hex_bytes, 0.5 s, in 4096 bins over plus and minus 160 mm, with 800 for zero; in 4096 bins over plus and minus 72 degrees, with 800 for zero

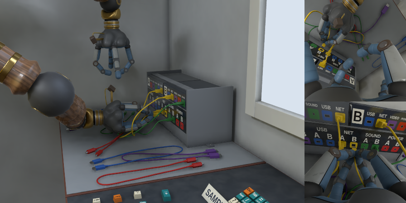R -23 343 1205, 96 5 26, 17 61 -77, 1, tips 0 -12 177, 9 0 178, 0 8 178, -13 -2 179. L -156 189 1271, 0 100 0, -98 0 -21, 21, tips 0 20 163, 146 0 158, 0 -20 163, -146 0 157. Base. Camera 1209, -1 23 97, 100 3 0

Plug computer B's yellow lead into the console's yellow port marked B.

8097EE8ED7FE7FD806FFF8008008008008008008008008008008008007FF7FB801800800800E48800800800800800800800800800800800800800800800
